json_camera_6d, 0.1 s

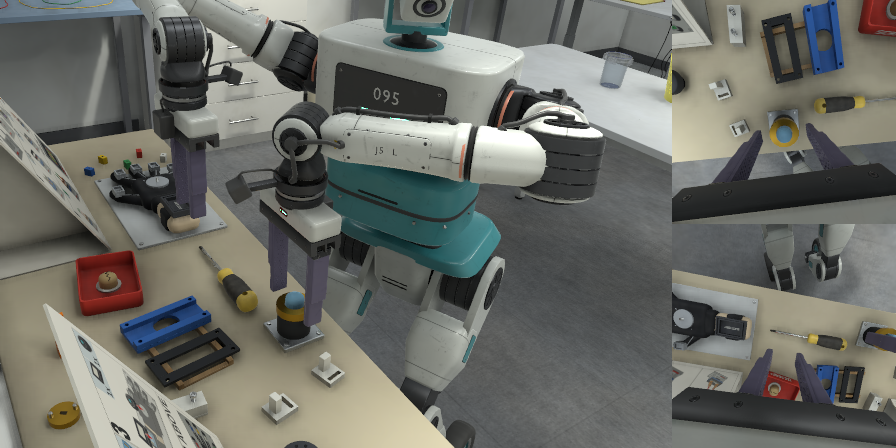R -233 -34 984, -7 86 51, 58 45 -68, 42. L -59 107 884, -7 85 52, -58 -46 67, 80. Base. Camera 616, 7 -85 -52
{"right": {"position": [-0.233, -0.034, 0.984], "rotation": [0.815, -0.250, 0.523, 0.576, 0.453, -0.680], "gripper": 0.042}, "left": {"position": [-0.059, 0.107, 0.884], "rotation": [-0.809, 0.257, -0.529, -0.583, -0.461, 0.669], "gripper": 0.080}, "base": [0.000, 0.000, 0.000]}

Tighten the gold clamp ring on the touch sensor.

{"right": {"position": [-0.232, -0.035, 0.984], "rotation": [0.814, -0.249, 0.525, 0.577, 0.453, -0.680], "gripper": 0.042}, "left": {"position": [-0.053, 0.076, 0.867], "rotation": [-0.809, 0.257, -0.529, -0.583, -0.461, 0.669], "gripper": 0.080}, "base": [0.000, 0.000, 0.000]}
